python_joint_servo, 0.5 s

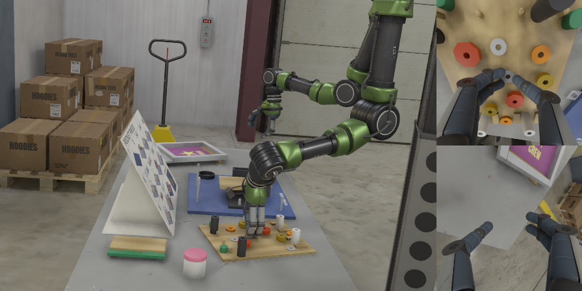R joints 24 7 91 0 -108 0, 521 -414 140, 46 -21 -86, 79 -35 51, 56, tips 0 -37 146, 12 36 147, -12 36 146. L joints 42 -8 87 39 -89 74, 352 373 25, 0 0 -100, 50 -86 0, 12, tips 0 14 145, 12 -15 146, -12 -15 146. Torso joints 835. Base. Camera 101 1660 587, 26 -93 -24, -95 -29 8
right.servo_j([0.413, 0.124, 1.585, 0.000, -1.876, 0.004])
right.gripper.move(0.056)
right.move_thumb(0.000, -0.037, 0.146)
right.move_index(0.012, 0.036, 0.147)
right.move_middle(-0.012, 0.036, 0.146)
left.servo_j([0.737, -0.132, 1.514, 0.679, -1.556, 1.287])
left.gripper.move(0.012)
left.move_thumb(0.000, 0.014, 0.145)
left.move_index(0.012, -0.015, 0.146)
left.move_middle(-0.012, -0.015, 0.146)
torso.move(0.835)
base.move(0.000, 0.000, 0.000)

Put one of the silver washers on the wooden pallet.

right.gripper.move(0.052)
right.move_thumb(0.000, -0.035, 0.145)
right.move_index(0.012, 0.034, 0.146)
right.move_middle(-0.012, 0.033, 0.146)
left.servo_j([0.736, -0.133, 1.513, 0.679, -1.555, 1.286])
left.gripper.move(0.001)
left.move_thumb(0.000, 0.006, 0.146)
left.move_index(0.012, -0.012, 0.146)
left.move_middle(-0.012, -0.012, 0.147)
base.move(0.000, 0.000, -0.001)
